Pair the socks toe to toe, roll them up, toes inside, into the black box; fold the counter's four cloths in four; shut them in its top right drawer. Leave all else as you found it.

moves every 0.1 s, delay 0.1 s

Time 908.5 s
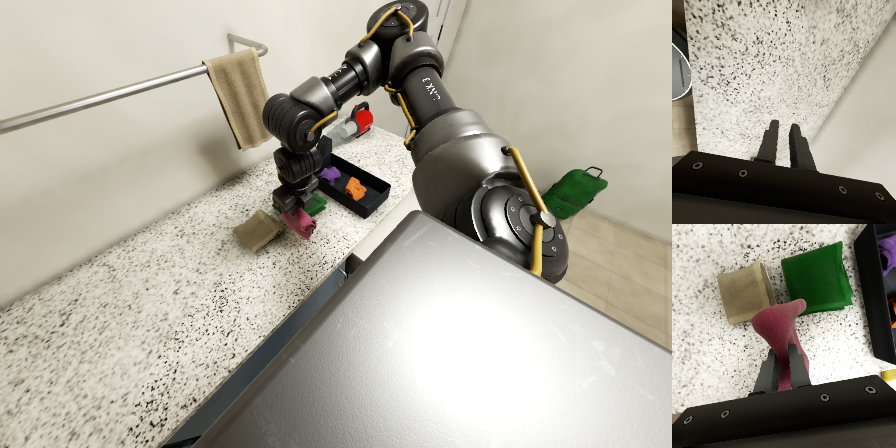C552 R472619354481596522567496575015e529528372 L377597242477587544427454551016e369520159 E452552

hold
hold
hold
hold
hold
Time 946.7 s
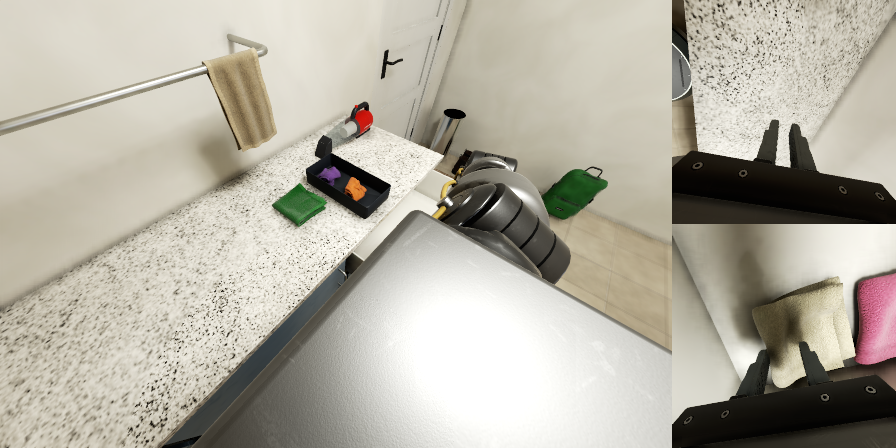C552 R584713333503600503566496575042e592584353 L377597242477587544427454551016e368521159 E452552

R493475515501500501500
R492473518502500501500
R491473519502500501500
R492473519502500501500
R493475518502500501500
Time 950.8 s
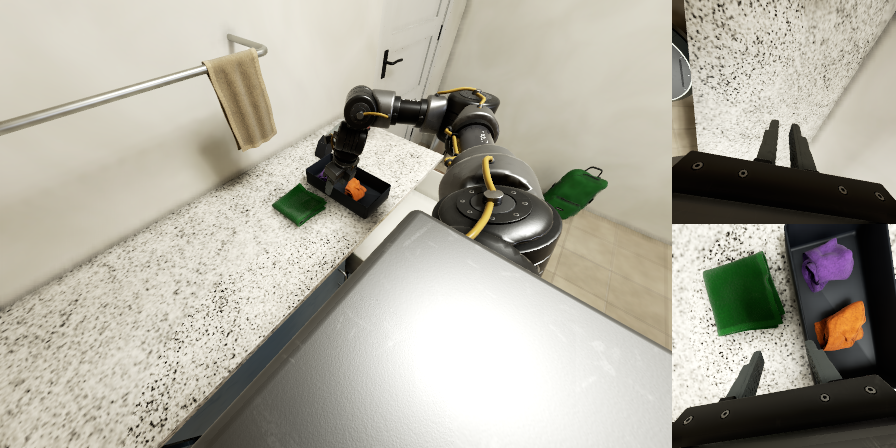C552 R498631390481596518566499575058e570559370 L377597242476587544427454551016e368521159 E452552

R460511499499500494500e443491510
R461511499499500495500e446491506
R462510499498501495500e448489502
R464511498498501494500e446490499
R466512497498500494500e446488496
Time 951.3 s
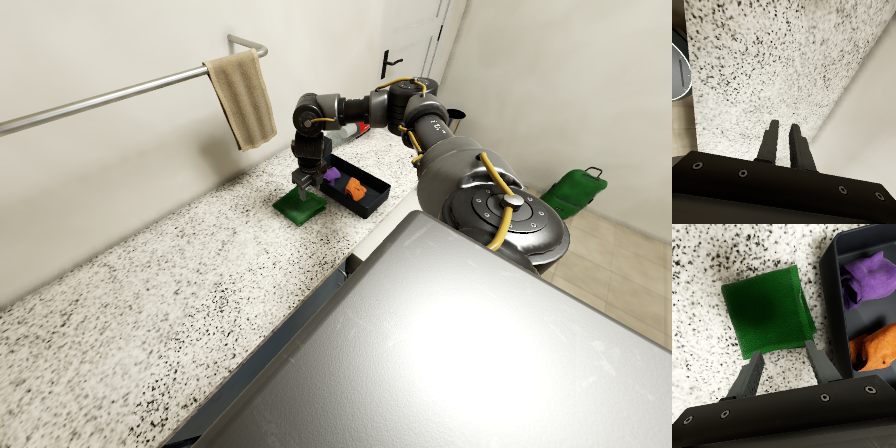C552 R477638390491599515567495574058e540555375 L377598242477587544427454551016e368521159 E452552

R469513495498500493500e447491492
R471512494499500492500e446495488
R474515493499500492500e445502486
R475513494498500493500e449501483
R484508496499500495500
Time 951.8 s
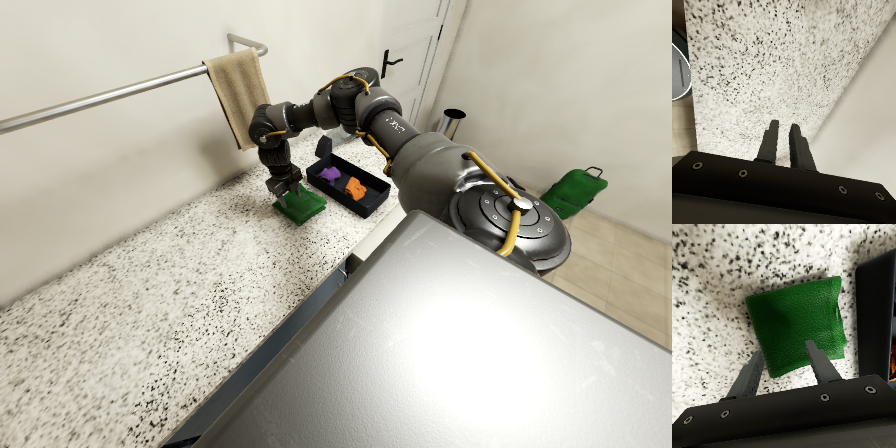C552 R460644387505599511566488574058e511551370 L377597242476587544427454551016e369520159 E452552

hold
hold
hold
hold
hold
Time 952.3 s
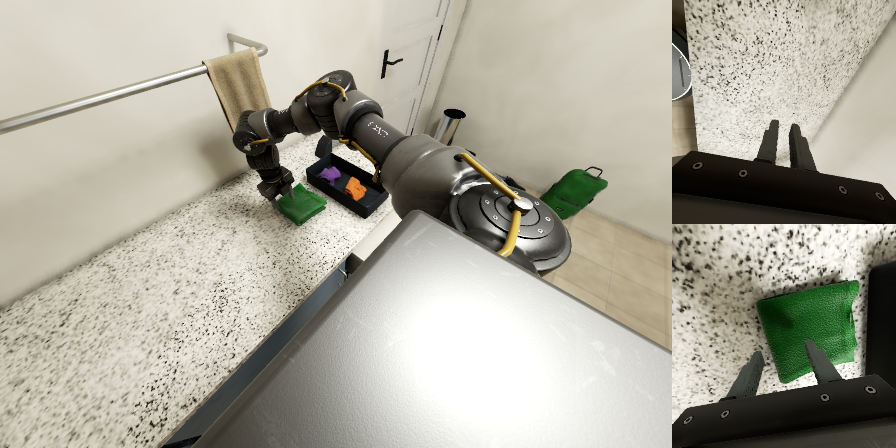C552 R456646386509599511565486575058e502551366 L377597242476587544427454551016e368520159 E452552

R500505499
R501510499
R503514499
R503516499
R502518498
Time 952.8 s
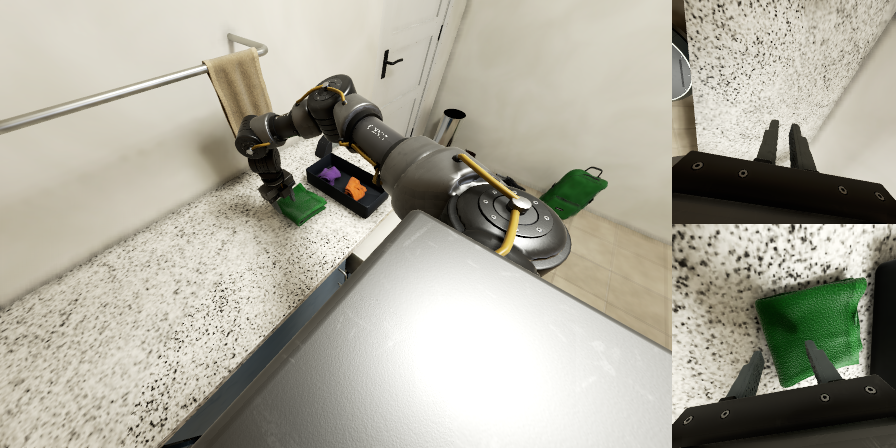C552 R457650386509599510565486575058e503554366 L377597242477587544427454551016e369520159 E452552

R501517498
R500515499
R500513500
R500507500
hold
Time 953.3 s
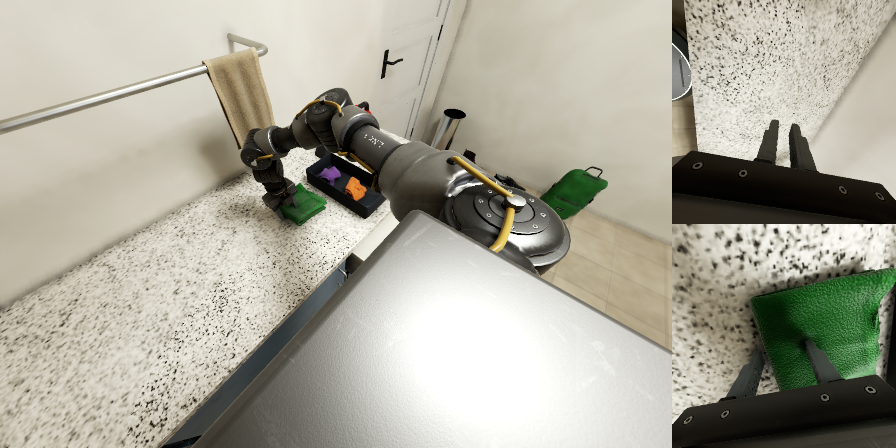C552 R457658385509599511565486574058e502559365 L377597242477587544427454551016e369520159 E452552

hold
R501501501500500500492
R503501502
R504501504
R504502505
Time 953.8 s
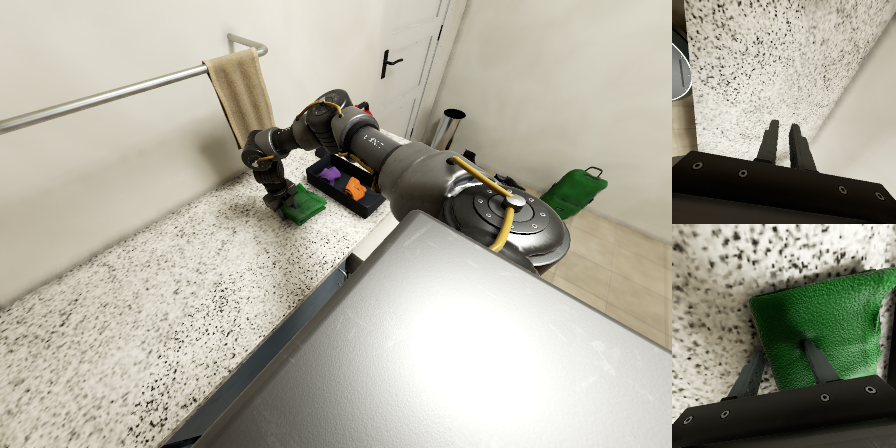C552 R458659386510599511565485574050e502560365 L377597242477587544427454551016e369520159 E452552

R504502504499500500492
R505502504
R504502504499500501492
R505502505
R504502504500500500492
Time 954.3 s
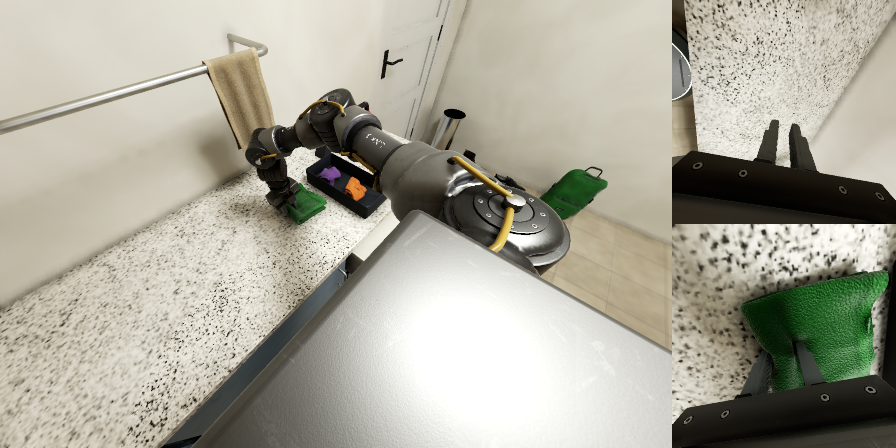C552 R459659388509599510565486575034e503560366 L377597242477587544427454551016e369520159 E452552

R504502504
R502503501500500500492
R502503501
R501503500499500500492
hold
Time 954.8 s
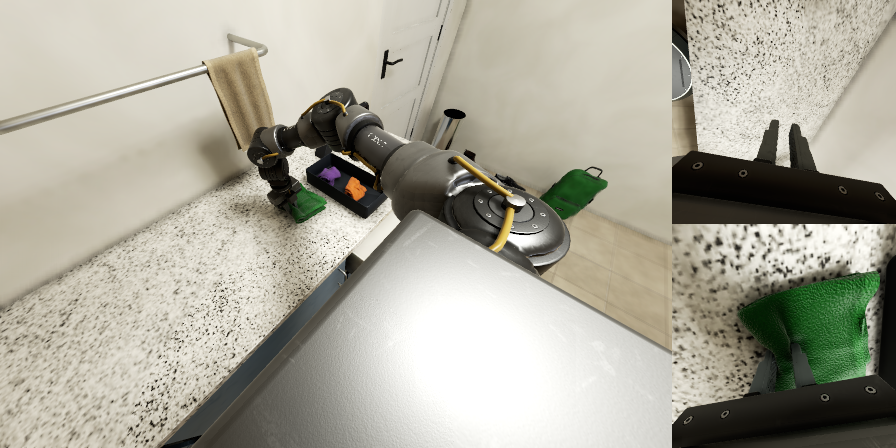C552 R460659390509599511565486574018e504559367 L377597242477587544427454551016e368520159 E452552

R500503499499500500492
R501502499
R502495501
R504487502
R506480503500500500494
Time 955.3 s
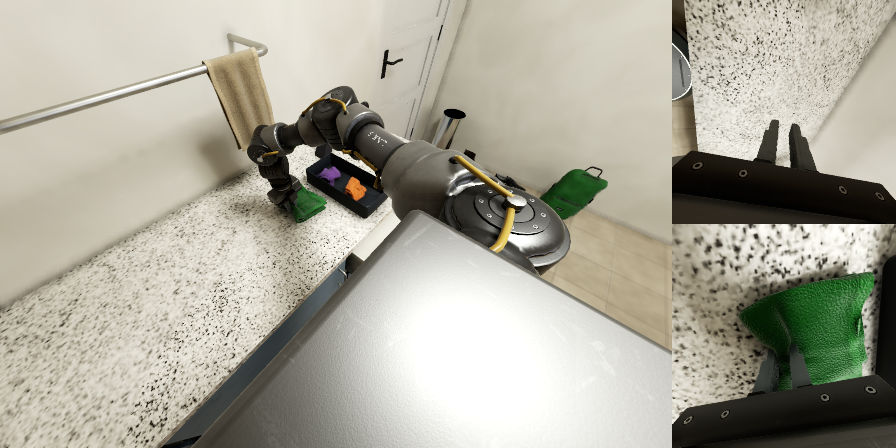C552 R461657390509599511565486575015e505559367 L377597242477587544427454551016e369520159 E452552

R506476504
R507474504500500502500
R507473503501500504500
R509472503502500505500
R510470503503500506500
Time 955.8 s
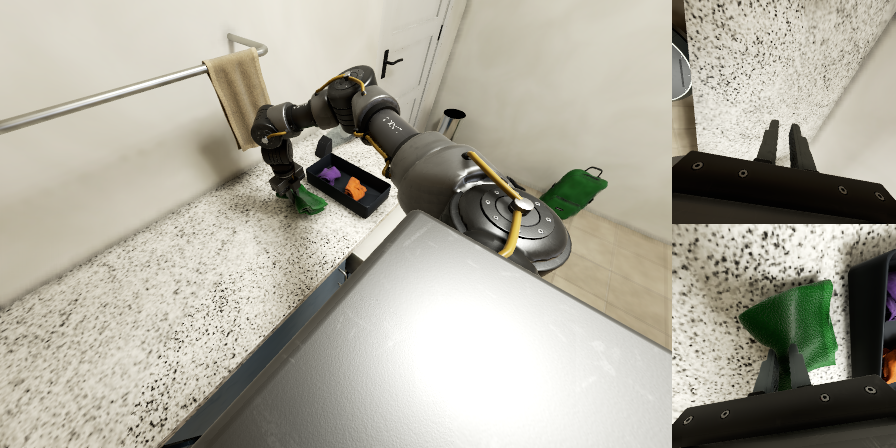C552 R464644391505599512566488574015e513551370 L377597242477587544427454551016e369520159 E452552

R511468503503500507500e535480508
R511468502503500507500e535480506
R512469500502500507500e534482504
R514473497502500507500
R515474495502499507500
